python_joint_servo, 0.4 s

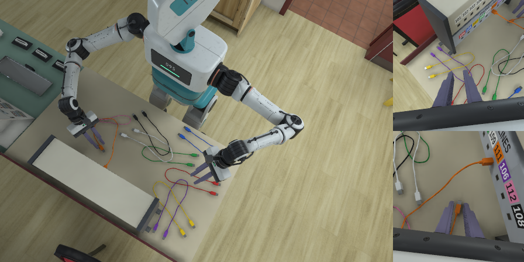R joints 58 43 -61 89 87 -72 -41, 528 -139 839, 10 49 -87, 98 -21 0, 24. L joints 118 88 -100 119 100 -75 -1, 444 344 1031, 42 -27 -87, -55 -84 -1, 24. Torso joints 337. Base. Camera 710 347 2099, -38 -10 -92, -54 83 13
right.servo_j([1.017, 0.755, -1.071, 1.557, 1.513, -1.252, -0.711])
right.gripper.move(0.024)
left.servo_j([2.054, 1.531, -1.743, 2.070, 1.743, -1.309, -0.019])
left.gripper.move(0.024)
torso.move(0.337)
base.move(0.000, 0.000, 0.000)

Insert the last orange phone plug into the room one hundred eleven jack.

right.servo_j([0.967, 0.772, -1.081, 1.593, 1.443, -1.175, -0.601])
